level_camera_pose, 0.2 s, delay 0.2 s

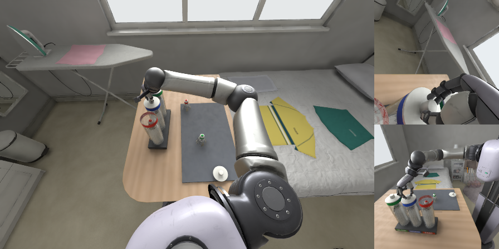R -180 446 429, -3 100 1, -60 -2 80, 18, tips 13 23 104, 20 52 106, 5 55 105, -8 35 52. Base. Head -21 57. Camera 734, 0 84 54, 100 0 0
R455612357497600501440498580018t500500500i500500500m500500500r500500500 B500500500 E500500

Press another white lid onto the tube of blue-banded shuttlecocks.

R456607357497600501440497580020t500498500i500502500m500502500
